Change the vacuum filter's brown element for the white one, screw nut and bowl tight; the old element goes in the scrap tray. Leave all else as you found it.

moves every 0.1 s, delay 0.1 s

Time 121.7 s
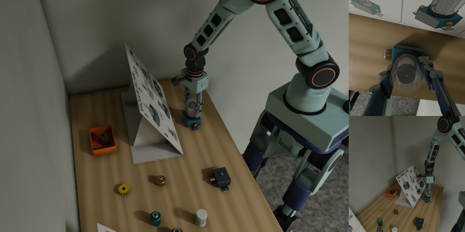C545 R518734497500600500446500584049e558592465

R500500500501546500500
R500500500501538500500
R499500501500523500500
R500500501
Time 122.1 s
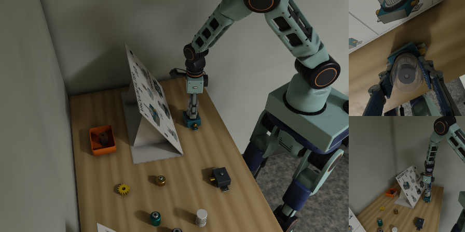C545 R518734496500600500508500600050e555594458

hold
hold
R500500501500500500531
hold
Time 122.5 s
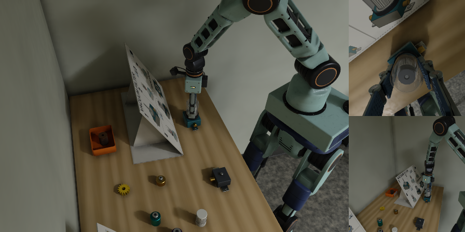C545 R518734496500600500516500599049e555594457

hold
hold
hold
hold
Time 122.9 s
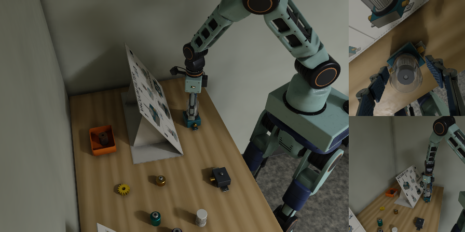C545 R518734497500600500516500599080e555595457

R500496500
R500489500
R501478500
R500465500
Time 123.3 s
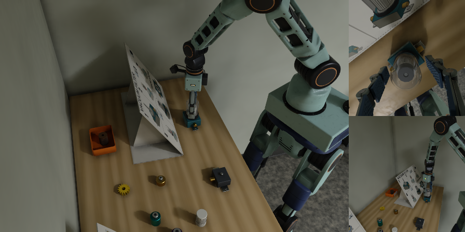C545 R518731497500600500516500599080e556593457

R500456500501500501500
R500451500501498503500e538475501
R500452500500496506500e545474508
R499454501500494509500e551475514
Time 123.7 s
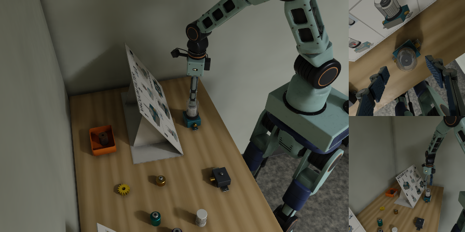C545 R518711496496600500513500599080e570584455

R499463500501493510500
R499474500501494508500
R499487500500497504500
R499495500500499501500
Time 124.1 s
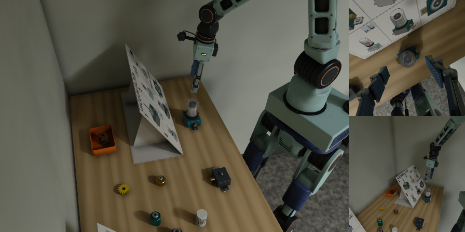C545 R518697497483599501505500600080e590575461

hold
hold
hold
hold
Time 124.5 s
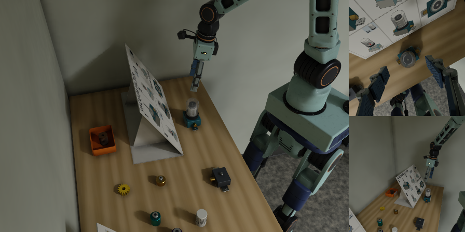C545 R518696497483599501504500600080e591575462

hold
hold
hold
hold
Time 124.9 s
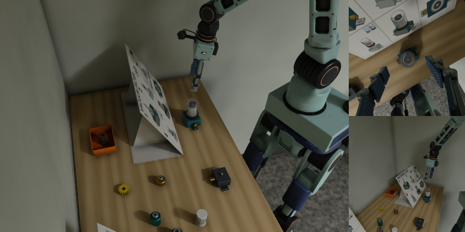C545 R518696497483599501504500600080e591575462

hold
hold
hold
hold
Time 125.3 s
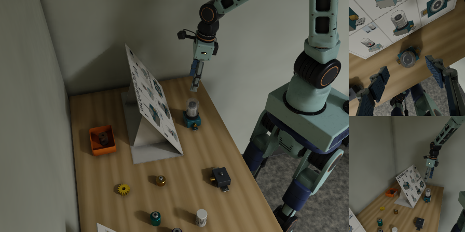C545 R518696497483599501504500600080e591575462

done
